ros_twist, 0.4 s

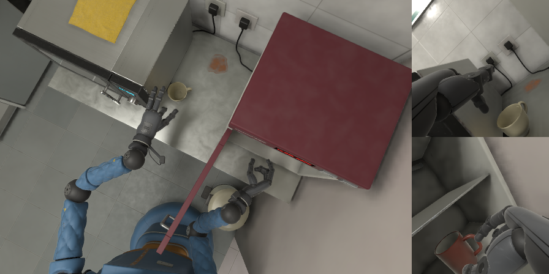R 615 -369 939, 93 3 -37, 4 -100 2, 20, tips 21 18 124, 26 74 124, 6 35 96, -12 37 101. L 764 29 949, 58 -9 -81, -79 18 -59, 0, tips 72 -86 86, 24 -58 125, 6 -147 108, -21 -139 103. Camera 587 -163 1896, 11 1 -99, 12 -99 0

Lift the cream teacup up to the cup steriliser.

right_twist: {linear: {x: 0.001, y: 0.000, z: -0.001}, angular: {x: 0.00, y: 0.00, z: 0.00}}
right_gripper: {position: 0.020}
right_thumb: {thumb_x: 0.000, thumb_y: 0.000, thumb_z: 0.000}
right_index: {index_x: 0.000, index_y: 0.000, index_z: 0.000}
right_middle: {middle_x: 0.000, middle_y: 0.000, middle_z: 0.000}
right_ring: {ring_x: 0.000, ring_y: 0.000, ring_z: 0.000}
left_twist: {linear: {x: 0.044, y: -0.018, z: -0.023}, angular: {x: 0.00, y: 0.00, z: 0.00}}
left_gripper: {position: 0.000}
left_thumb: {thumb_x: 0.000, thumb_y: 0.000, thumb_z: 0.000}
left_index: {index_x: 0.000, index_y: 0.000, index_z: 0.000}
left_middle: {middle_x: 0.000, middle_y: 0.000, middle_z: 0.000}
left_ring: {ring_x: 0.000, ring_y: 0.000, ring_z: 0.000}
